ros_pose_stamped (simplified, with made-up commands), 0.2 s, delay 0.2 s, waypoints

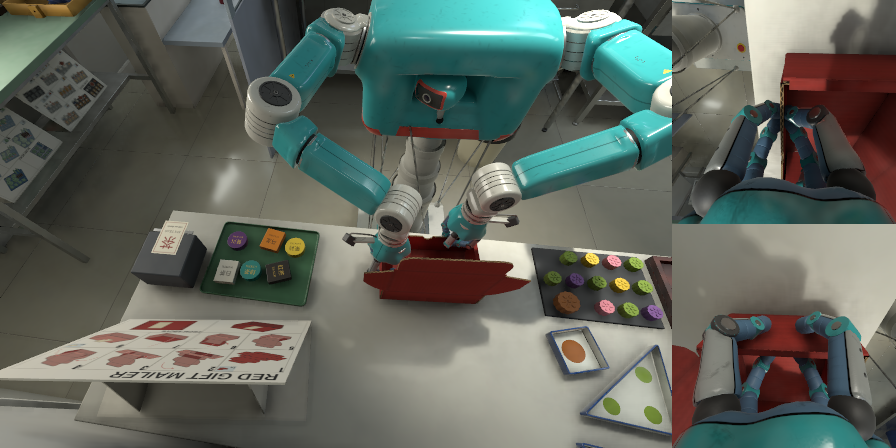R 495 -124 40, 5 -1 -100, -74 67 -4, 34, tips 0 -27 122, 25 0 121, 0 21 120, -19 0 120. L 423 30 51, -3 -9 -100, 67 74 -9, 0, tips 0 6 122, 7 0 123, 0 -8 122, -7 0 122. Base. Camera 815 -180 732, -52 -9 -85, -11 99 -4
right_pose: {position: {x: 0.4951, y: -0.1240, z: 0.0402}, orientation: {x: -0.407, y: 0.913, z: -0.014, w: 0.022}}
right_gripper: {position: 0.0339}
right_thumb: {thumb_x: 0.0000, thumb_y: -0.0265, thumb_z: 0.1217}
right_index: {index_x: 0.0246, index_y: 0.0000, index_z: 0.1207}
right_middle: {middle_x: 0.0000, middle_y: 0.0208, middle_z: 0.1201}
right_ring: {ring_x: -0.0193, ring_y: 0.0000, ring_z: 0.1201}
left_pose: {position: {x: 0.4228, y: 0.0295, z: 0.0508}, orientation: {x: 0.358, y: 0.933, z: -0.047, w: 0.002}}
left_gripper: {position: 0.0003}
left_thumb: {thumb_x: 0.0000, thumb_y: 0.0058, thumb_z: 0.1218}
left_index: {index_x: 0.0075, index_y: 0.0000, index_z: 0.1226}
left_middle: {middle_x: 0.0000, middle_y: -0.0080, middle_z: 0.1221}
left_ring: {ring_x: -0.0070, ring_y: 0.0000, ring_z: 0.1220}
base: {forward: 0.0000, left: 0.0000, turn_left: 0.000}

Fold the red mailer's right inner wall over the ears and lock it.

right_pose: {position: {x: 0.4947, y: -0.1235, z: 0.0334}, orientation: {x: -0.407, y: 0.913, z: -0.012, w: 0.022}}
right_gripper: {position: 0.0325}
right_thumb: {thumb_x: 0.0000, thumb_y: -0.0254, thumb_z: 0.1224}
right_index: {index_x: 0.0235, index_y: 0.0000, index_z: 0.1210}
right_middle: {middle_x: 0.0000, middle_y: 0.0219, middle_z: 0.1214}
right_ring: {ring_x: -0.0184, ring_y: 0.0000, ring_z: 0.1211}
left_pose: {position: {x: 0.4208, y: 0.0294, z: 0.0448}, orientation: {x: 0.359, y: 0.932, z: -0.048, w: -0.003}}
left_gripper: {position: 0.0000}
left_thumb: {thumb_x: -0.0010, thumb_y: -0.0193, thumb_z: 0.1018}
left_index: {index_x: -0.0305, index_y: 0.0010, index_z: 0.0836}
left_middle: {middle_x: -0.0010, middle_y: 0.0290, middle_z: 0.0851}
left_ring: {ring_x: 0.0310, ring_y: 0.0010, ring_z: 0.0780}
base: {forward: 0.0001, left: 0.0000, turn_left: 0.000}
